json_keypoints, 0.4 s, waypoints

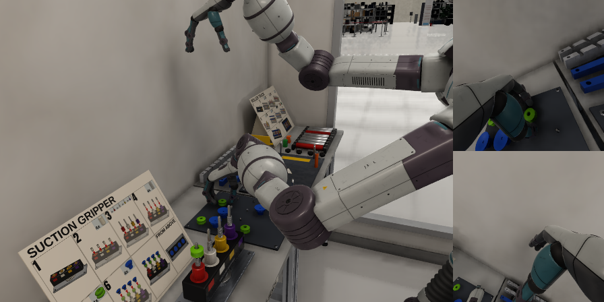R 836 -53 582, 0 0 -100, 100 0 0, 119, tips 21 -14 152, 30 130 154, 6 130 155. L 780 -1 25, -1 0 -100, -97 -26 1, 43, tips 21 -26 154, 34 -89 155, 9 -89 155. Base. Camera 262 1032 670, 40 -84 -36, -91 -42 -4
{"right": {"points": [835.6, -53.0, 702.3, 766.5, -53.5, 582.1, 905.5, -53.4, 582.5], "thumb": [21.3, -13.6, 151.9], "index": [29.9, 129.6, 153.6], "middle": [5.7, 130.2, 154.5]}, "left": {"points": [780.9, -1.2, 144.7, 750.0, -9.1, 24.8, 810.5, 6.9, 24.5], "thumb": [21.3, -26.3, 153.6], "index": [33.9, -89.4, 154.5], "middle": [8.7, -89.1, 154.6]}, "base": [0.0, 0.0, 0.000]}

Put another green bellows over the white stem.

{"right": {"points": [835.7, -52.9, 702.2, 766.5, -53.3, 582.0, 905.5, -53.2, 582.4]}, "left": {"points": [781.0, -1.1, 143.4, 757.5, -7.1, 23.5, 803.2, 4.9, 23.3], "thumb": [21.4, -35.4, 153.6], "index": [33.9, -81.8, 154.5], "middle": [8.7, -81.1, 154.7]}}
